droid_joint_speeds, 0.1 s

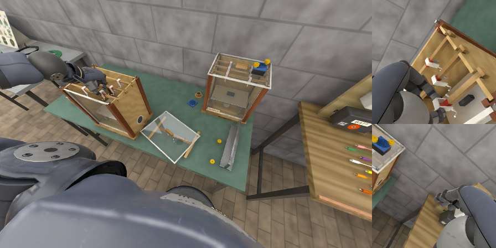R joints -7 125 28 103 111 -65 29, 496 -355 1274, 0 0 -100, 100 0 0, 96, tips 15 -12 123, 21 106 124, 4 106 125, -13 107 122, -28 104 102. L joints 41 117 -56 124 65 -39 27, 385 534 1036, 1 32 -95, -100 1 -1, 6, tips 15 -31 124, 16 -59 126, 7 -45 63, -10 -43 56, -22 -42 51. Torso joints 720. Base. Head 21 56. Camera 116 25 1419, 52 20 -83, 36 -93 0

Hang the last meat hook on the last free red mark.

[0.00, 0.00, 0.00, 0.00, 0.00, 0.00, 0.00, 0.00, 0.000, 0.000, 0.000, 0.000, 0.000, 0.000, 0.000, 0.000, 0.000, 0.000, 0.000, 0.000, 0.000, 0.000, 0.000, 0.00, -0.03, -0.06, -0.01, -0.09, 0.03, 0.06, 1.00, 0.000, 0.000, 0.000, 0.000, 0.000, 0.000, 0.000, 0.000, 0.000, 0.000, 0.000, 0.000, 0.000, 0.000, 0.000, 0.000, 0.000, 0.000, 0.00, 0.00, 0.00]
